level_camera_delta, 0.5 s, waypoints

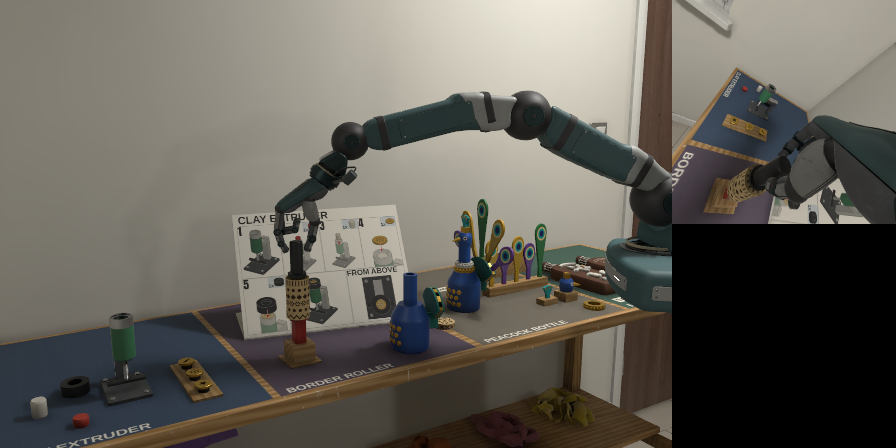R -86 283 1233, 0 100 0, -100 0 -5, 17, tips 14 24 124, 17 69 125, 7 45 69. Base. Camera 1328, 0 19 98, 100 2 0

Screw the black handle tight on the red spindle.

R499499500500500499483t491516499i509484498m500500499 B500500500
